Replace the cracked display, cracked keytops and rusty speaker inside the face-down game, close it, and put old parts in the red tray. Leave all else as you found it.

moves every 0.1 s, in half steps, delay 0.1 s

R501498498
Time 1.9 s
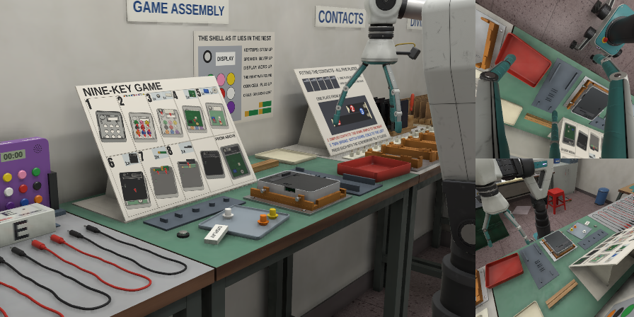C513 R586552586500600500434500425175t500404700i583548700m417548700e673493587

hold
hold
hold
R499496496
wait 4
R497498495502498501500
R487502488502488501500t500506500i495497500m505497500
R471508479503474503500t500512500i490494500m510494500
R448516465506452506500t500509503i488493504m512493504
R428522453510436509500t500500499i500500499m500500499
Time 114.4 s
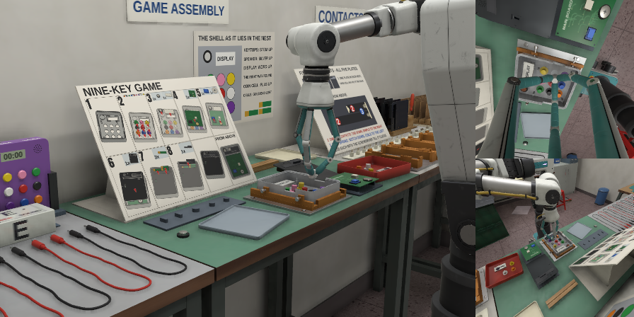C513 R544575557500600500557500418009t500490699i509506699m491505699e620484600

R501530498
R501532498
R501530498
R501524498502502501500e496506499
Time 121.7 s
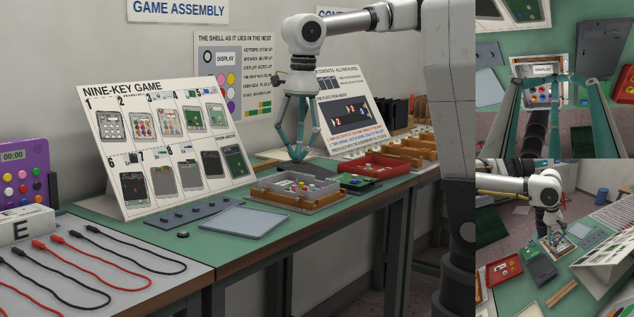C513 R538570572496600501596503528003t500494699i507505699m493504699e624484600

R603496588
R605496588
R605496588
R604498590
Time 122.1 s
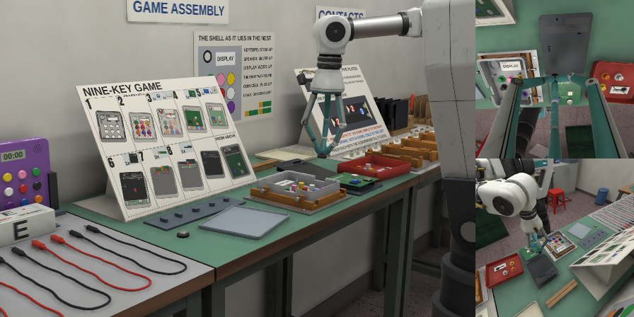C513 R558570589496600501596504528003t500494699i507505699m493504699e651490596

R602498590
R603498588
R605498588
R605498588
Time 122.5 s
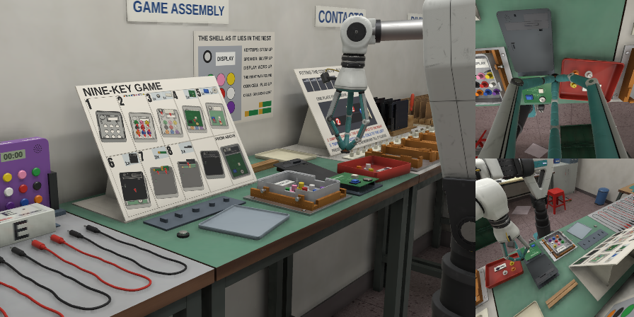C513 R573570602496600500596503528003t500494699i507505699m493504699e664493592

R603506588
R598518582
R578542566
R557564547
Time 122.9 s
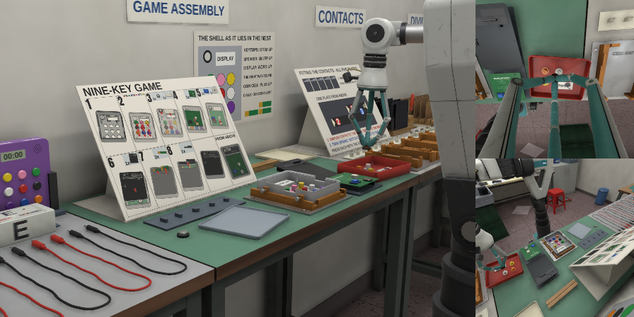C513 R591571617496600500596503528003t500494699i507505699m493504699e677496585

R532568526
R517558513
R505542504
R502532499
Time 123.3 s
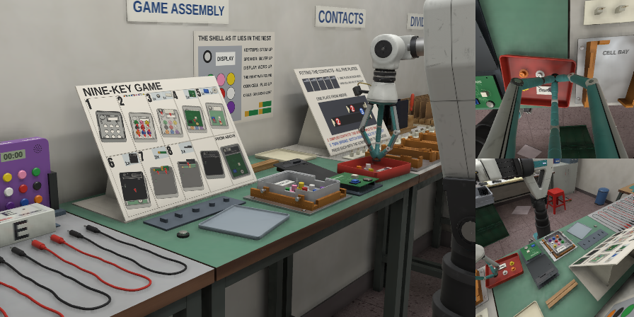C513 R598583624497600500596503528003t500494699i507505699m492504699e680499583

R501518498t500503498i495497498m505497498
R499508498t500496500i501500500m499501500
Rt500492500i505503500m495503500
R499498496t500491501i506503501m494504501
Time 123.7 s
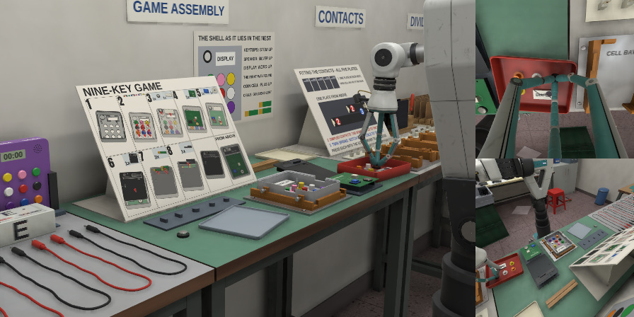C513 R599586624497600501596503528003t500493699i508504699m493504699e679499584

Rt500495501
Rt500499500i501501500m499501500
hold
hold
hold
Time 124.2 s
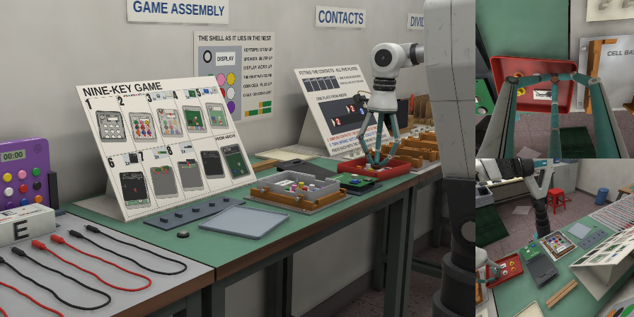C513 R598586624497600501596503528017t500485699i513508699m487508699e679499584

R501486498
R501474498
R497460495
R493448489
R478430475
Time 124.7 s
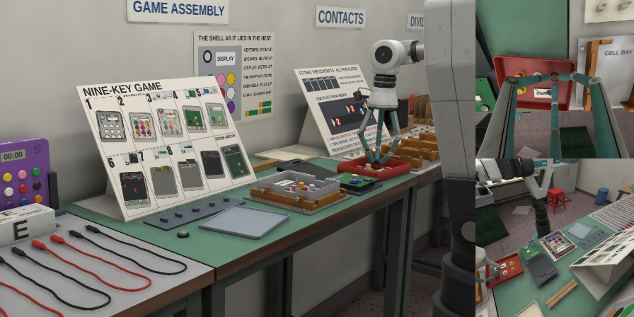C513 R598582624497600501596503528017t500485699i513508699m487508699e680498583

R463418457
R439432431
R422458414t500502500i498499500m502499500
R409480401t500503499i496497499m504497499
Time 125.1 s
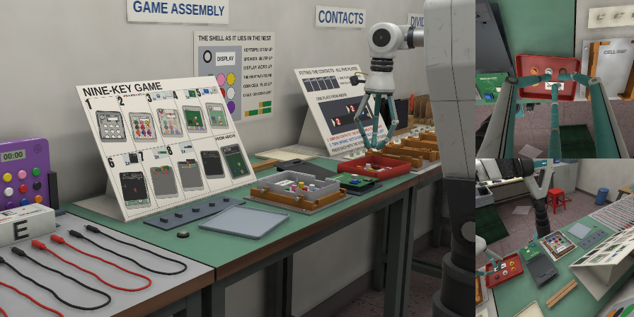C513 R593572619497600501596503528017t500485699i513508699m487508699e678497584

R406492396t500501500i499499500m501499500
R405496394498500499500t500502499i497498499m503498499e426484538
R405498394t500506498i493496497m507496497e418482538
R405496394t500501500i499499500m501499500e407480537
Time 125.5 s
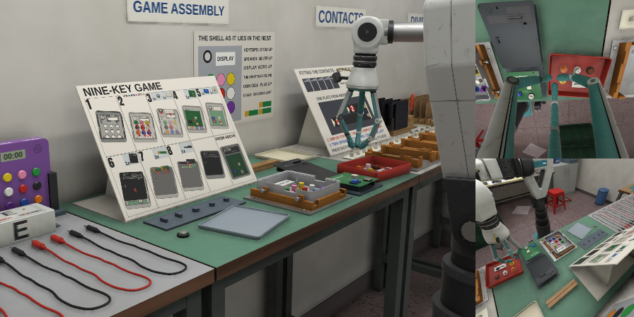C513 R576570600497600501596502528009t500488698i509505698m491505698e664494592

R404496396t500502500i496498499m504498499
R407498394498500499500t500496502i505503502m495503502
R407498394
R405498394
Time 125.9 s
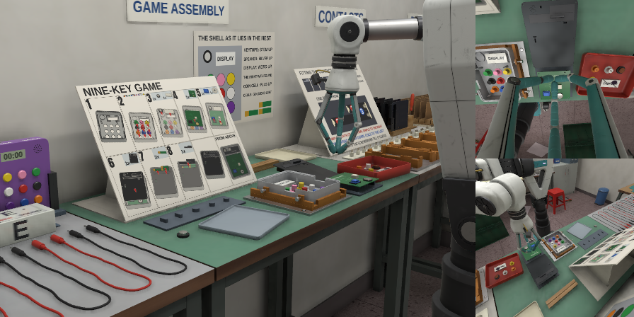C513 R560570583498600501596502528007t500489699i508505698m492505698e646492598

R405498394500500500500e372486516
R404496396e368484508
R404498396e365486499
R406498396500500500500e366492493
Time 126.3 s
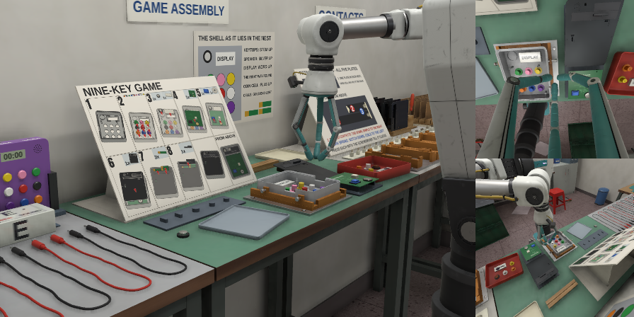C513 R543570566498600501596501528012t500487700i511506699m489506699e622489600

R407498394e367496485
R407498394e367498476
R405496394e366498466
R405498394e370496459
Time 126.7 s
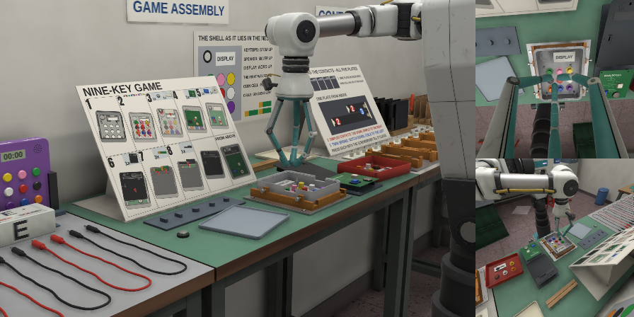C513 R529570551499600501596501528012t500487700i511506699m489506699e604488598

R407498394
R406498396500500500500
R407498394
R405498394
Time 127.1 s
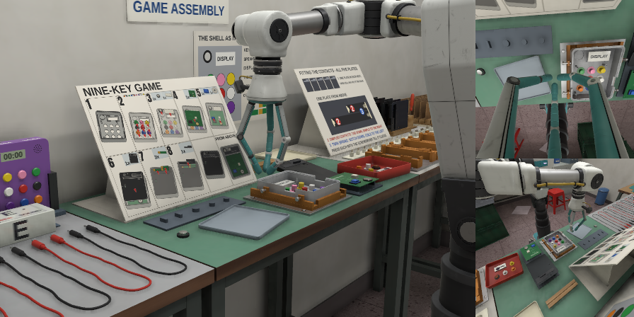C513 R511570532500600501596500528012t500487700i511506699m489506699e576487587

R405498394
R406498396
R406498396
R406500396e408508405
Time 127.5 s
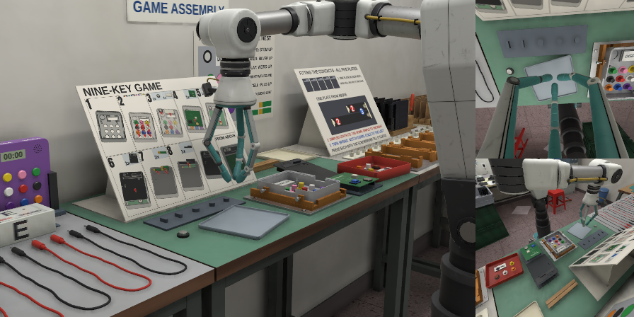C513 R495570515500600501596500528012t500487700i511506699m489506699e557488573

R408504397500500500500e415508401
R418518406e428518407
R431532423e443524420
R454538446499500502500
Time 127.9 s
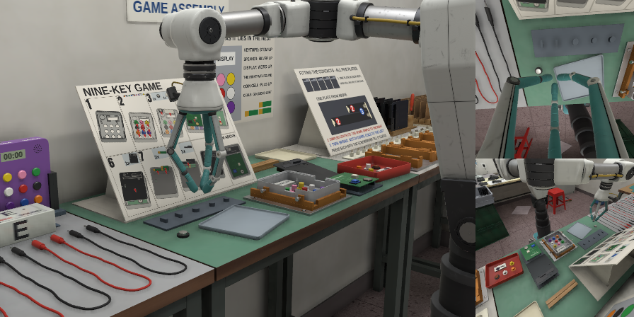C513 R480571498501600501596499528012t500487700i511506699m489506699e544491556

R472534469
hold
R495508494
hold
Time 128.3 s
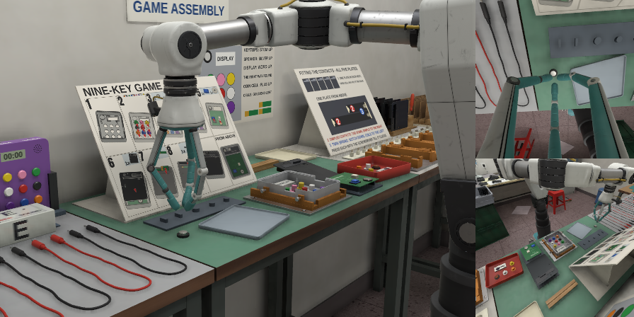C513 R475577493500600500596499528012t500487700i511506699m489506699e541493552

hold
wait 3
R502498499
hold
hold
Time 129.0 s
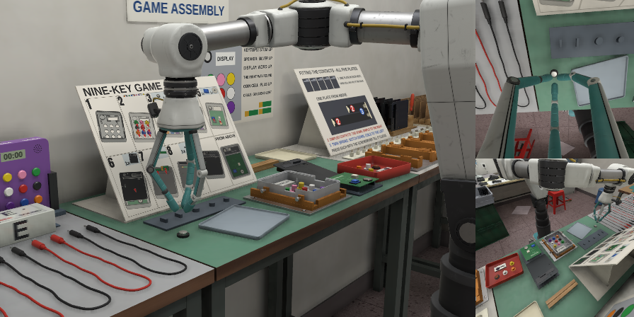C513 R475577493500600500596500528012t500487700i511506699m489506699e541493552

hold
R501512496
R502528494
R500542494
R500546494
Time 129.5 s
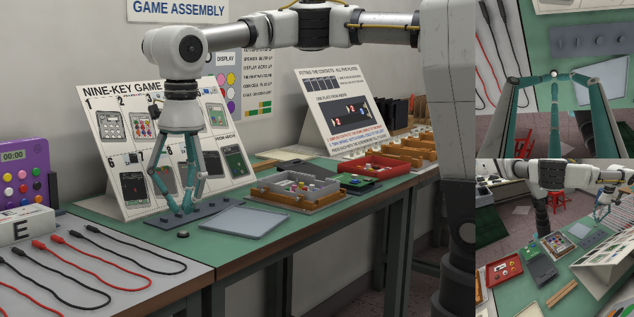C513 R475579493500600500596500528012t500487700i511506699m489506699e541494552

R500542494
R501532496
R501522498
R501516498
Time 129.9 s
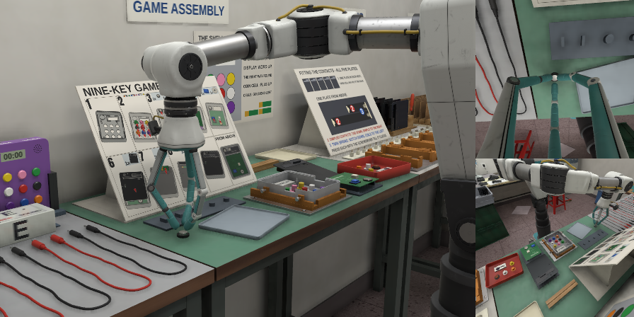C513 R475587492500600500596500528012t500487700i511506699m489506699e540499551

hold
hold
hold
Rt500505500i496498500m504498500
hold
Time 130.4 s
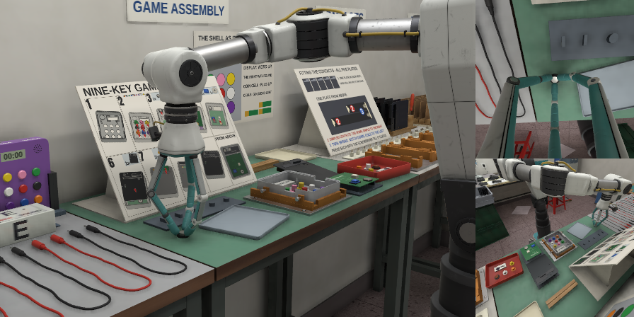C513 R475588492500600500596500528010t500489700i510506700m490506700e540499551

Rt500502499i498499499m501499499
Rt500505497i493496497m506496497
Rt500506497i492495496m508495496
Rt500506498i492495497
Rm506497498
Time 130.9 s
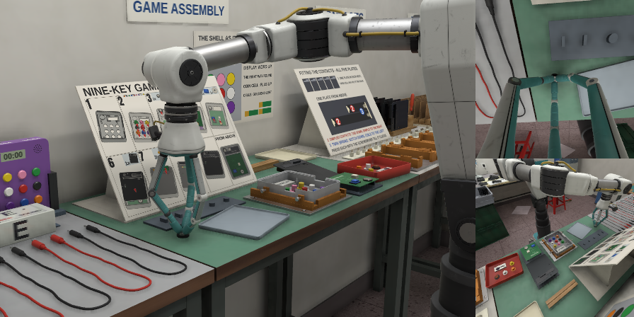C513 R475588492500600500596500528003t500493698i507504698m492504698e540499551

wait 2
R501494498
R502484501
R503460503499500502500
R510436509501500504500
R523414526500500506500
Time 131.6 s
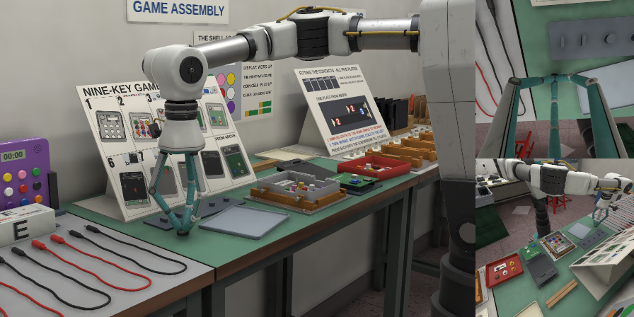C513 R476584493499600500596501527003t500492698i507504698m493504698e541496553

R540408548502500509500
R558426576501502511500
R572454595501500511500
R580482608502500509500
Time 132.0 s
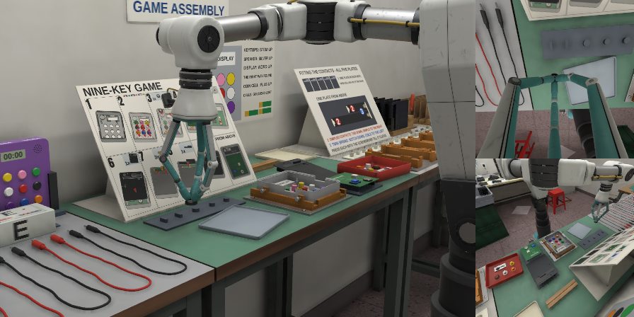C513 R482571502494600501596506527003t500492698i507504698m493504698e551488566

R585494613500500506500
R585498613500500506500
R585498613502500509500e621496589
R585498612502500509500e628496581
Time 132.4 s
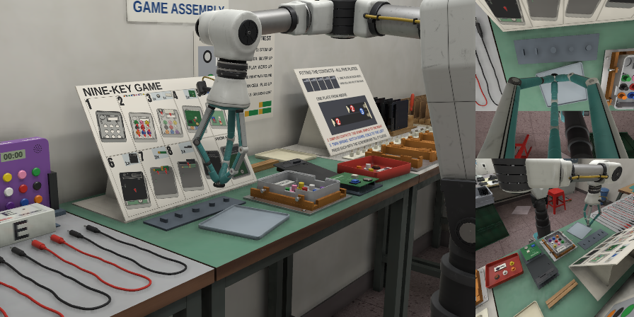C513 R494570519489599501596511527003t500492698i507504698m493504698e565487579

R585498612502500509500e638500575
R585498612502500507500e641504566
R583502611502500507500e644510556
R576508600502500507500e635512543
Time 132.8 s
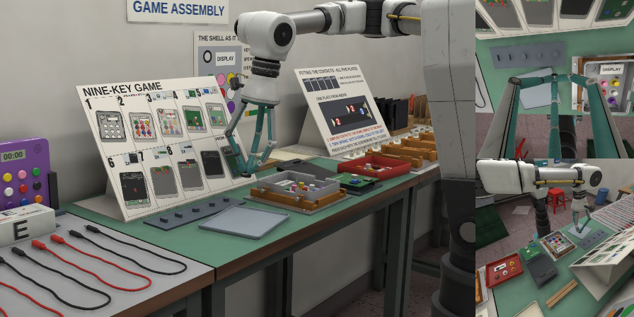C513 R509570540482598502595516527003t500492698i507504698m493504698e594487595

R566516587
R548522563501500502500
R530524538
R514516517
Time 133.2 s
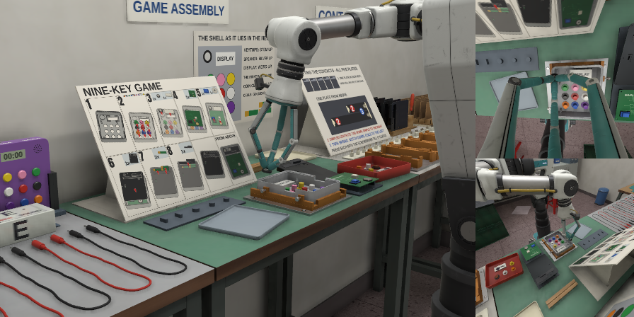C513 R520573555479598502594519527003t500492698i507504698m493504698e610490599

hold
hold
hold
R501498498
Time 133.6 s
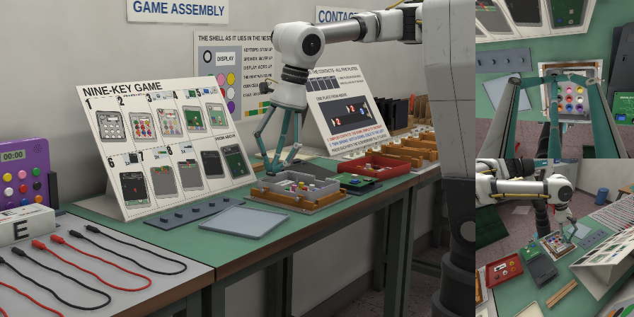C513 R521574556480598502594519527003t500492698i507504698m493504698e611490599

hold
R499506498
R497522497
R494534498
R492540498
R494534498499500502500
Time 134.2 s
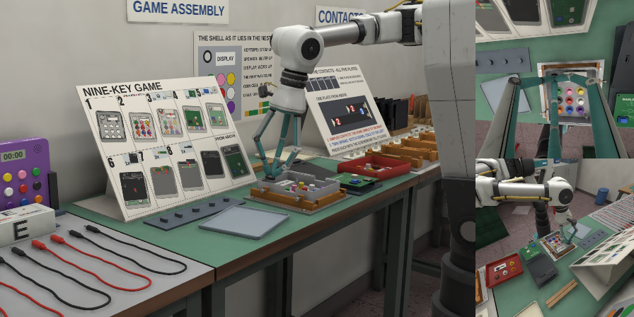C513 R520578556480598502594519528003t500492698i507504698m493504698e610492599

R499526498
hold
R503504497
R505500497
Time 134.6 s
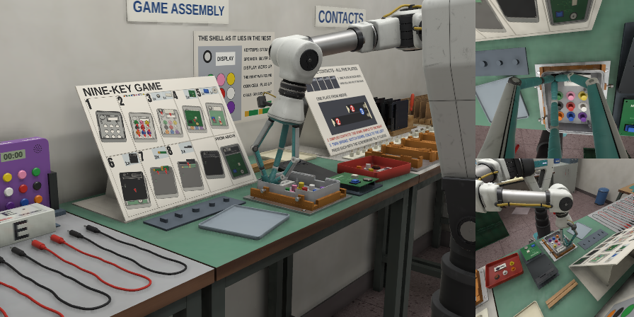C513 R520583556479598502594520527003t500492698i507504698m493504698e610495599

hold
hold
hold
Ri495498498
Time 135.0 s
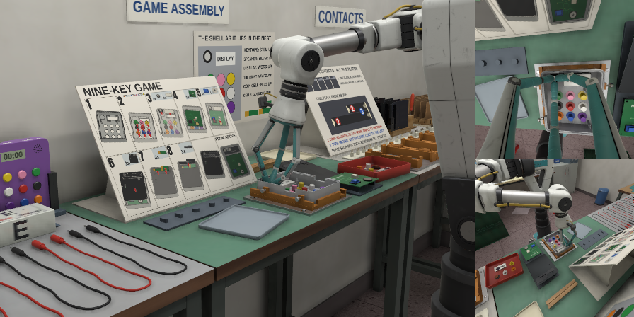C513 R520583556479598502594520527003t500492698i507503698m493503698e610495599

Rt500502499i497499499m503500499
Rt500497501i502502501m498502501
Rt500494501i505504501m495504501
Ri506504501
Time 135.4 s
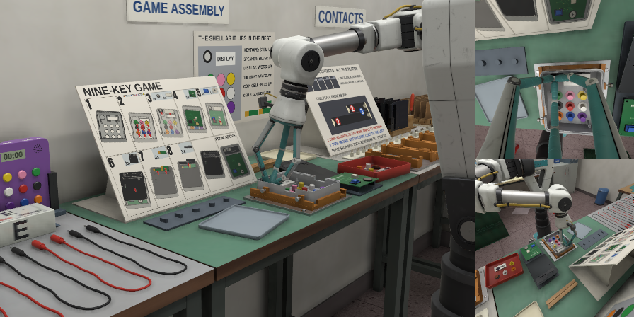C513 R520583556479598502594520527006t500490699i508504698m492504698e610495599

Rm496502501
hold
R503488497
R506474495
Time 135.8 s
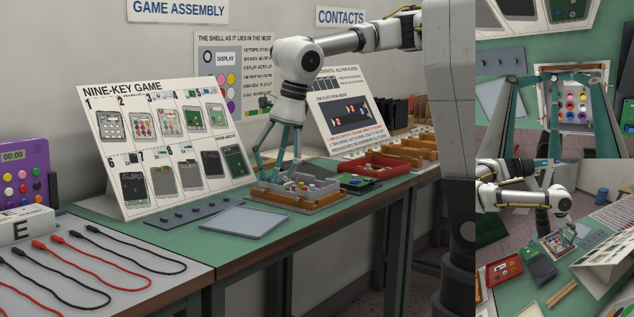C513 R520583556479598502594520527016t500486699i513507699m487507699e611495599

R512450495
R514434496
R514434496
R511448497
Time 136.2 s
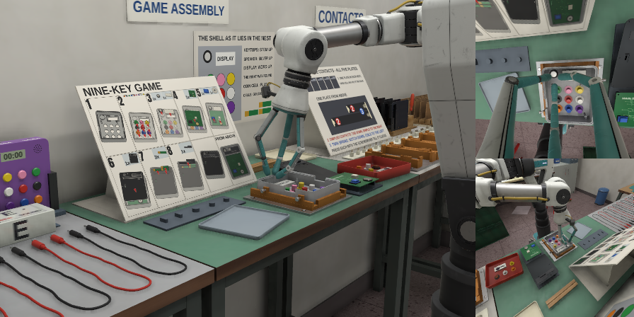C513 R522575556479598502594520527016t500486699i513507699m487507699e612492600

R507468498e511482499
R503484497
hold
hold
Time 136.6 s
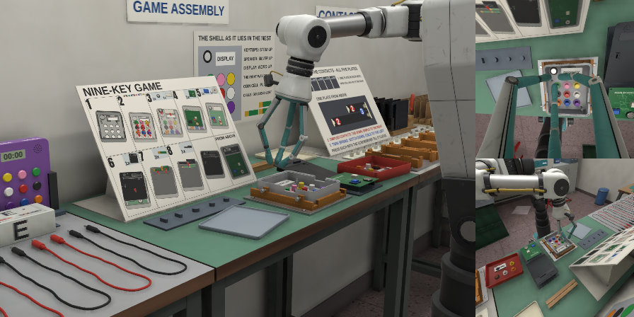C513 R523570556479598502594520527016t500486699i513507699m487507699e614489600

hold
Rt500499500m500501500
Rt500488504i510506504m490506504
Rt500462507i533519507m467519507
Rt500438503i555532503m445531503
Rt500438496i555532496m444532496
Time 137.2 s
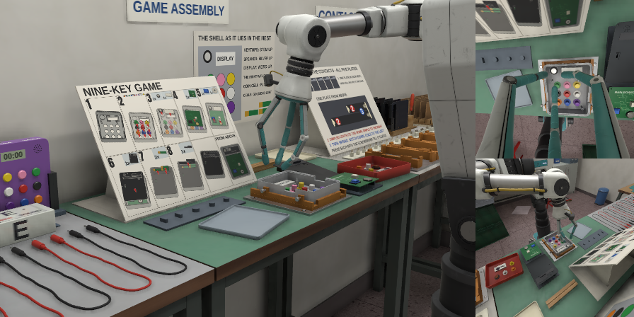C513 R523570556479598502594520527073t500456706i537521706m464521706e614488600

Rt500461493i536521493m464521493
hold
hold
hold
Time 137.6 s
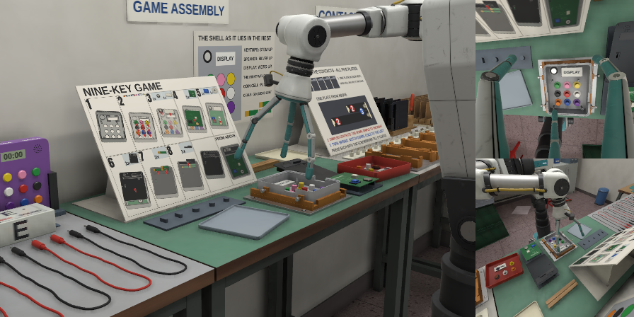C513 R523570556479598502594520527175t500404700i583548700m417548700e614488600

R506498500501498498500t500503500i498499500m502499500
R513498504501496498500t500508500i493496500m507496500
R519498508501494496500t500512500i490494500m510495500
R520498508502492499500t500512500i491494500m509495500
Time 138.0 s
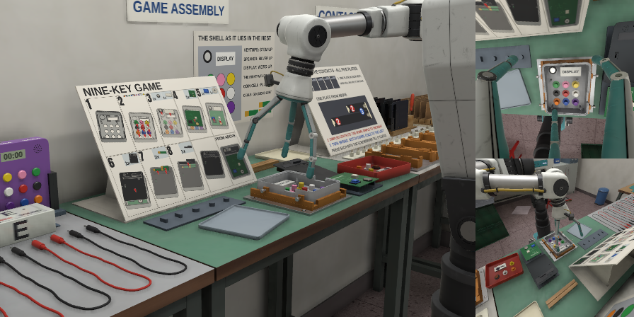C513 R524570557480598502594519529166t500411700i578545700m423545700e615488600

R522498509503492497500t500512500i491495500m509495500
R522500509501492496500t500511500i491495500m509495500
R522498509501492496500t500511500i491495500m509495500
R522500509501492496500t500511500i491495500m509495500
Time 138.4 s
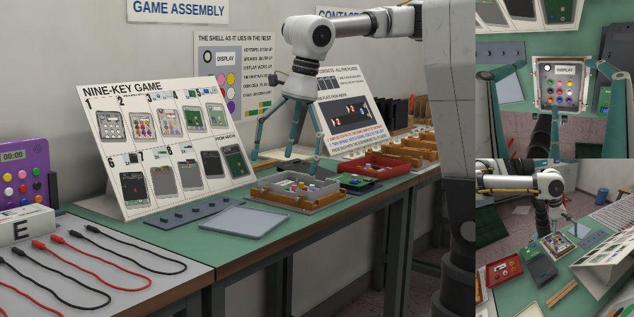C513 R528570559481598502593517533136t500427700i565538700m435538700e618489600

R522498509t500511500i491495500m509495500
R522498509501494498500t500511500i491495500m509495500
R520498508501492498500t500512500i490494500m509494500
R520498508501492496500t500512500i490494500m509494500
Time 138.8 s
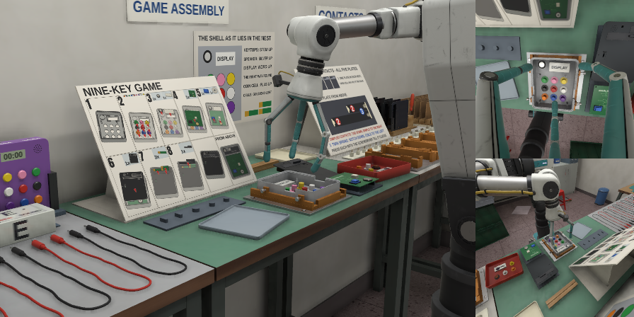C513 R532570561483598501592516537108t500442700i553531700m447531700e622489600

R520498508501492496500t500512500i490494500m509494500
R522498509501492496500t500512492i490494500m510495500
R522500509501492496500t500512481i490494494m510494497
R522500509503492497500t500512470i490494483m510494486
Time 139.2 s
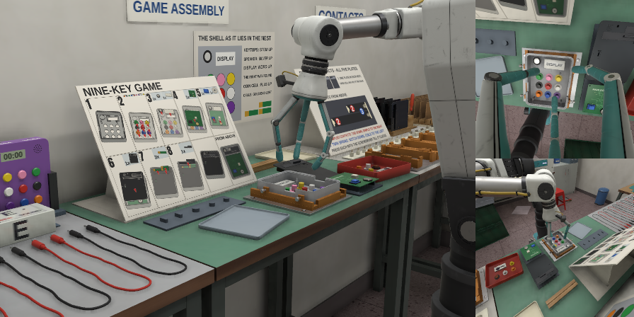C513 R536570562484599501590514541076t500460694i540523700m459524700e626489600

R522500509503492497500t500511478i490494472m510494476
R522498509501492496500t500511489i491495476m510495473
R522498509501492498500t500510498i491495487m509495483
R520498508501492498500t500505500i491495496m508495493
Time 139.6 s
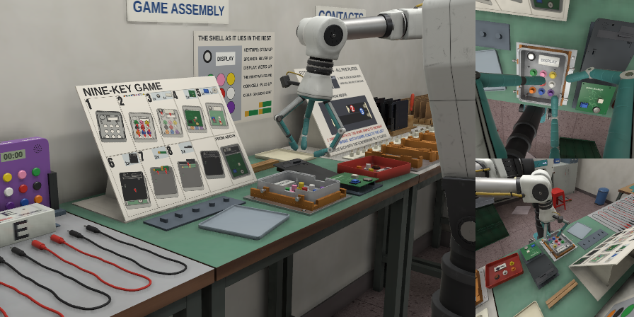C513 R540571565486599501588512546039t500478668i524513669m476514669e630490600

R520498508501492498500t500502500i497498499m500500499
R522498509501494496500t500504498i495497498m502499498
R522498509501494496500t500501500i498499500m503499500
R522498509501492496500t500501499i498499499m502499499
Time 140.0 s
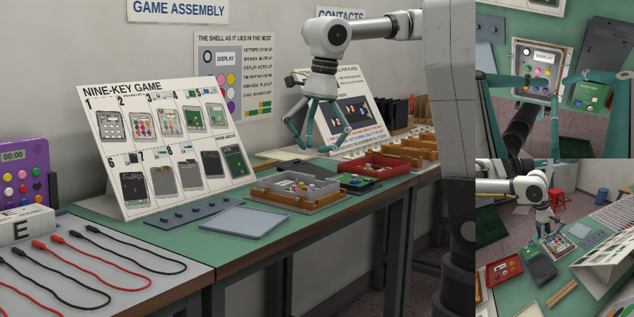C513 R543571566487599501586511549029t500482666i518510667m479512667e633490600

R522498509501492496500t500503499i496498498m505497498
R522498509501492496500t500500501i500500501m500499500
R521500506501492496500t500501500i498499500m502498500
R520500508501492498500t500498501i502501501m500500501
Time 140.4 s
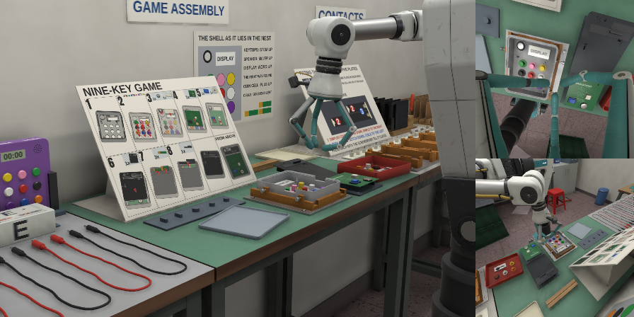C513 R548571568490599501584508554024t500482667i516509667m482510667e637491599

R522500509501492498500m501500501
R522498509501492498500t500498501
R522498509501492496500e522496496
R522498509501492496500
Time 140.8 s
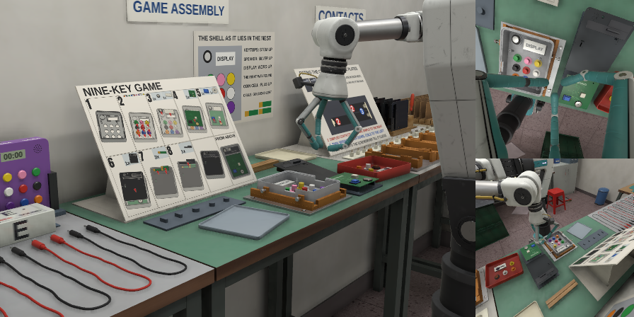C513 R551571570491600501581507558026t500481668i517510667m483510668e641491599

R520498508501494496500
R520498508501494496500
R522498509501494496500
R522498509501492496500
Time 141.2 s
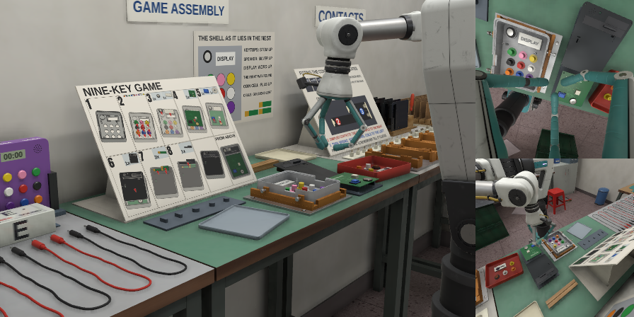C513 R555571572493600501579505561026t500481668i517510667m483510668e644491598

R522498509501492498500
R522498509501492498500
R522498509501492498500
R522500509501492496500
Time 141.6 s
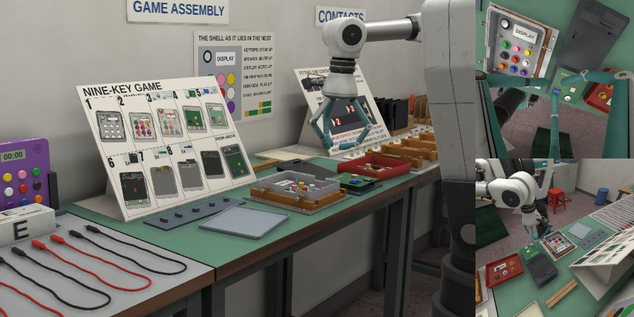C513 R559571574494600501576504565026t500481668i517510667m483510668e648492597

R520500508499492496500
R520500508499492496500
R520500508501492498500
R522500509501492498500
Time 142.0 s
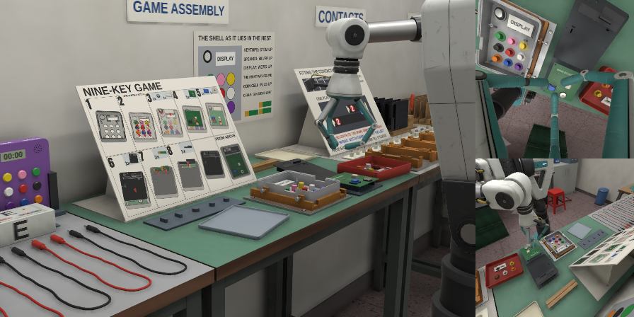C513 R562572576496600500574503568026t500481668i517510667m483510668e651492597

R522500509501492496500
R522502509501492496500
R520504508501490496500
R521504506499490496500
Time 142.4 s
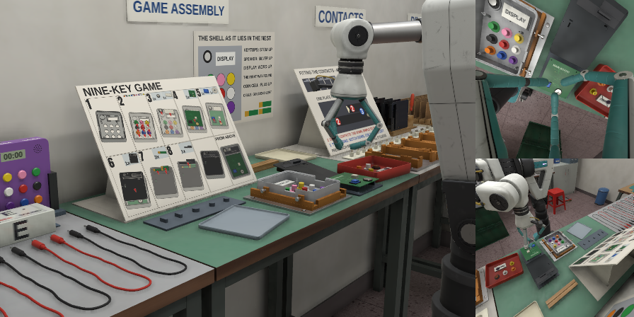C513 R566572578497600500570502571026t500481668i517510667m483510668e654493596

R521506506499490496500
R519508508499492496500
R519510508501494498500
R517512507501496498500
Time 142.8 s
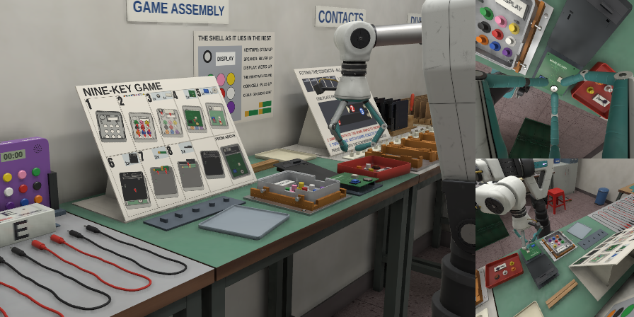C513 R570574579500600500566500575026t500481668i517510667m483510668e656494595

R517514507
R515516505
R513516504
R512518502e519502493
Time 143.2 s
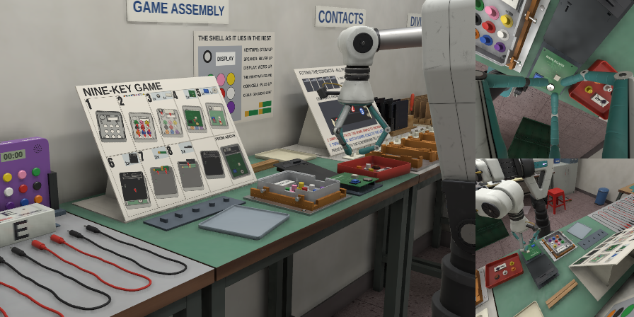C513 R573577581500600500565500576026t500481668i517510667m483510668e660495594

R511518503
R510520503
R508520502
R506518500
